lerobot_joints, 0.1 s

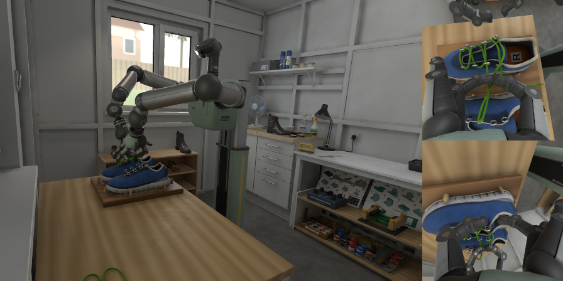R joints 112 20 -128 96 -45 40 -13, 484 -46 917, -32 28 -91, -95 -10 30, 15, tips 0 -17 129, 23 103 129, 0 16 131, -23 95 135. L joints 97 42 -107 105 -50 20 147, 507 67 920, -9 -53 -84, -98 18 -1, 0, tips 0 8 130, 23 -89 140, 0 -4 132, -23 -80 145. Torso joints 711. Base. Camera 821 1224 1216, -53 -83 -17, -85 53 5
{"right_j1.pos": 112.0, "right_j2.pos": 20.0, "right_j3.pos": -127.8, "right_j4.pos": 95.8, "right_j5.pos": -44.8, "right_j6.pos": 39.5, "right_j7.pos": -13.1, "right_grip.pos": 12, "right_thumb_x.pos": 0.0, "right_thumb_y.pos": -17.5, "right_thumb_z.pos": 128.7, "right_index_x.pos": 23.0, "right_index_y.pos": 102.7, "right_index_z.pos": 128.9, "right_middle_x.pos": 0.0, "right_middle_y.pos": 15.7, "right_middle_z.pos": 130.9, "right_ring_x.pos": -23.0, "right_ring_y.pos": 95.4, "right_ring_z.pos": 135.3, "left_j1.pos": 96.7, "left_j2.pos": 42.3, "left_j3.pos": -106.6, "left_j4.pos": 104.8, "left_j5.pos": -49.6, "left_j6.pos": 20.5, "left_j7.pos": 147.0, "left_grip.pos": 0, "left_thumb_x.pos": 0.0, "left_thumb_y.pos": 8.4, "left_thumb_z.pos": 130.2, "left_index_x.pos": 23.0, "left_index_y.pos": -89.0, "left_index_z.pos": 140.1, "left_middle_x.pos": 0.0, "left_middle_y.pos": -4.5, "left_middle_z.pos": 132.2, "left_ring_x.pos": -23.0, "left_ring_y.pos": -79.9, "left_ring_z.pos": 144.6, "t1.pos": 711.0, "forward.pos": 0.0, "left.pos": 0.0, "turn_left.pos": 0.0}

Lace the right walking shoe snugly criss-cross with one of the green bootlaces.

{"right_j1.pos": 111.6, "right_j2.pos": 19.9, "right_j3.pos": -127.9, "right_j4.pos": 95.7, "right_j5.pos": -44.7, "right_j6.pos": 39.2, "right_j7.pos": -13.1, "right_grip.pos": 12, "right_thumb_x.pos": 0.0, "right_thumb_y.pos": -18.0, "right_thumb_z.pos": 128.9, "right_index_x.pos": 23.0, "right_index_y.pos": 102.9, "right_index_z.pos": 129.0, "right_middle_x.pos": 0.0, "right_middle_y.pos": 16.1, "right_middle_z.pos": 130.9, "right_ring_x.pos": -23.0, "right_ring_y.pos": 99.7, "right_ring_z.pos": 131.7, "left_j1.pos": 96.0, "left_j2.pos": 41.1, "left_j3.pos": -106.3, "left_j4.pos": 104.2, "left_j5.pos": -49.3, "left_j6.pos": 19.9, "left_j7.pos": 147.4, "left_grip.pos": 0, "left_thumb_x.pos": 0.0, "left_thumb_y.pos": -2.1, "left_thumb_z.pos": 123.3, "left_index_x.pos": 23.0, "left_index_y.pos": -89.2, "left_index_z.pos": 140.0, "left_middle_x.pos": 0.0, "left_middle_y.pos": 12.2, "left_middle_z.pos": 120.4, "left_ring_x.pos": -23.0, "left_ring_y.pos": -79.5, "left_ring_z.pos": 144.8, "t1.pos": 714.3, "forward.pos": 0.0, "left.pos": 0.0, "turn_left.pos": 0.0}
